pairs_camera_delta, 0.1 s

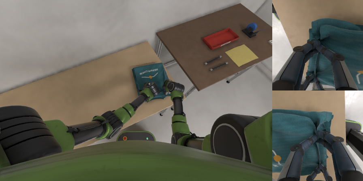R 241 6 1008, -1 37 93, 23 90 -36, 0, tips 0 -7 147, 12 5 148, -12 5 147. L 92 37 997, 2 46 89, -23 -86 46, 0, tips 0 5 145, 12 -1 147, -12 -1 147. Base. Head 0 66. Camera 1020, 0 -40 -91

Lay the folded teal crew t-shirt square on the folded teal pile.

R: position x=+0 y=+0 z=-1 grip=+1 thumb thumb_x=+0 thumb_y=+14 thumb_z=-7 index index_x=+0 index_y=-12 index_z=-6 middle middle_x=+0 middle_y=-9 middle_z=-4 | L: position x=+0 y=+0 z=-2 grip=+1 thumb thumb_x=+0 thumb_y=-11 thumb_z=-5 index index_x=+0 index_y=+10 index_z=-4 middle middle_x=+0 middle_y=+10 middle_z=-5 | base forward=+0 left=+0 turn_left=+0.0
